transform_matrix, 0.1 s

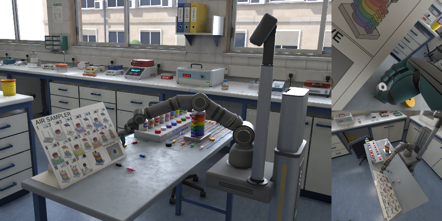R 647 244 14, 0 15 -99, 100 -1 0, 21, tips 13 23 105, 18 56 105, 3 57 105. Base. Camera -365 1462 606, 50 -83 -24, -86 -52 1
matrix: 0.009 1.000 0.004 0.647 0.989 -0.010 0.149 0.244 0.149 0.002 -0.989 0.014; gripper: 0.021; thumb: 0.013 0.023 0.105; index: 0.018 0.056 0.105; middle: 0.003 0.057 0.105
base: 0.000 0.000 0.000

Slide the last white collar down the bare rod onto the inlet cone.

matrix: 0.010 1.000 0.002 0.647 0.989 -0.010 0.149 0.244 0.149 0.001 -0.989 0.014; gripper: 0.012; thumb: 0.013 0.027 0.105; index: 0.018 0.052 0.105; middle: 0.003 0.052 0.105
